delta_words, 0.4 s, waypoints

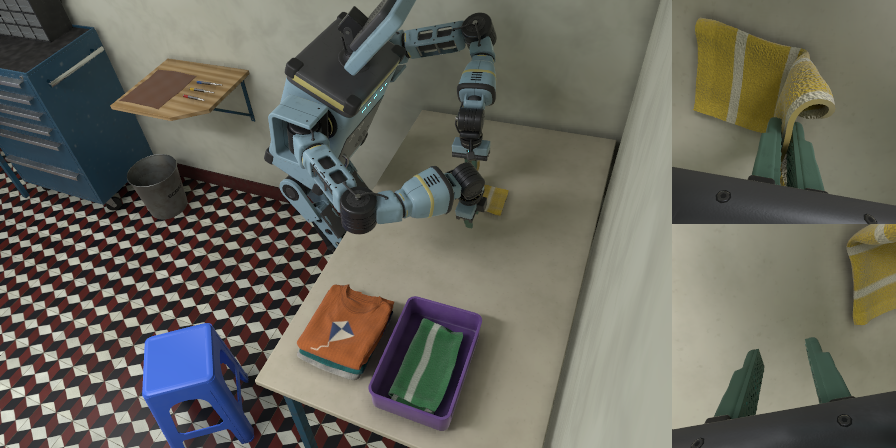R 246 1219 1189, 13 96 25, 46 -28 84, 40. L 280 1233 1410, 3 100 -2, -92 3 39, 7. Base. Camera 2118, -10 70 70, 99 13 0

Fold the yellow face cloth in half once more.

R right 0 L right 10 down 2 near 4 tipaway 1 tipleft 1 close 1
